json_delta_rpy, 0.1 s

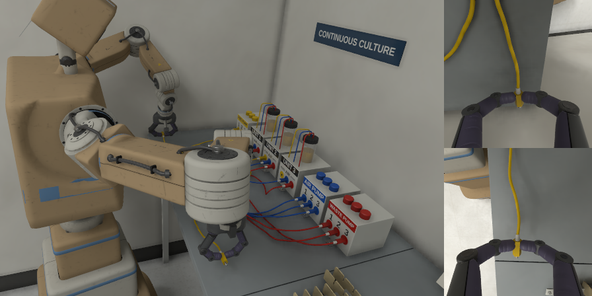R 270 -397 42, -1 0 -100, 98 -18 -1, 5, tips 0 -12 129, 0 10 130. L 387 317 36, 9 40 -91, -97 23 1, 7, tips 0 13 129, 0 -10 130. Base. Camera -52 -866 635, 47 75 -46, 86 -50 7

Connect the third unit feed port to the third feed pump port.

{"right": {"position": {"x": 8.0, "y": 7.6, "z": 8.1}, "rotation": {"roll": -0.1, "pitch": 0.5, "yaw": 3.9}, "grip": 0.00}, "left": {"position": {"x": 3.6, "y": -7.1, "z": 6.7}, "rotation": {"roll": -0.6, "pitch": 0.7, "yaw": -3.5}, "grip": 0.00, "thumb": {"thumb_x": 0.0, "thumb_y": 1.0, "thumb_z": 1.0}, "index": {"index_x": 0.0, "index_y": -1.0, "index_z": 1.0}}}
